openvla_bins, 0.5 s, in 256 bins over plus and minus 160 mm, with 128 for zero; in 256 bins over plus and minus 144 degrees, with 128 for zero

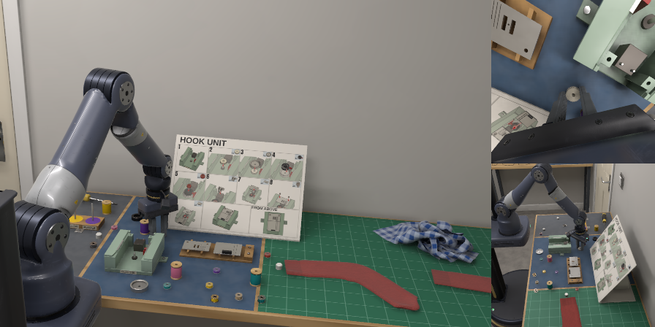R -263 213 1634, -5 93 36, -76 20 -62, 26. Base. Camera 814, 6 -93 -36

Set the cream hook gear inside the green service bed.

130 95 114 128 128 128 41 128 128 128
